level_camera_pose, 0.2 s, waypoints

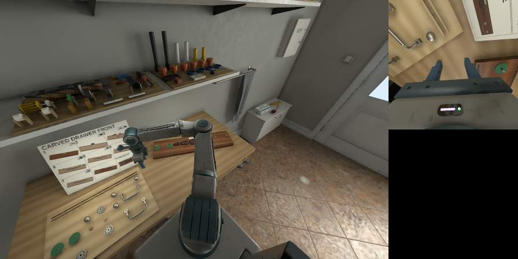R -307 673 454, 1 100 0, -18 0 98, 53. Base. Camera 759, 0 67 75, 100 0 0
R423668364501600500482500598053 B500500500

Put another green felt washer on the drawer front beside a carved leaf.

R416668351500600500479500598053
